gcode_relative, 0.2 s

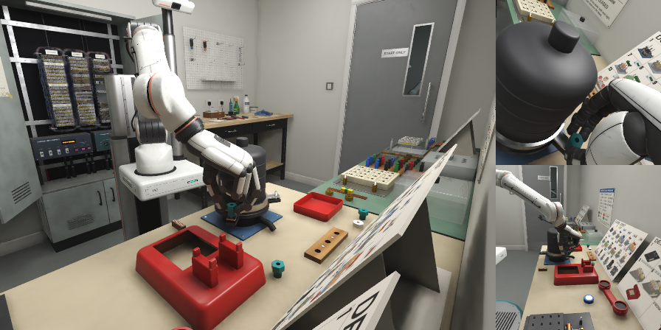R 658 -33 92, -6 4 -100, 62 79 0, 17, tips 22 48 176, 34 87 178, 9 87 177, -14 58 84, -30 58 76. Base. Camera 1123 -361 361, -74 61 -29, 63 77 1

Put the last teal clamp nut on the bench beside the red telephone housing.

G91 G1 X0.6 Y0.0 Z0.6 A0.0 B0.0 C0.0 S2.1
M100 (thumb) 0.0 -1.9 0.5
M100 (index) 0.1 0.9 0.0
M100 (ring) -0.5 0.3 -1.1
M100 (little) -0.4 0.7 -1.9
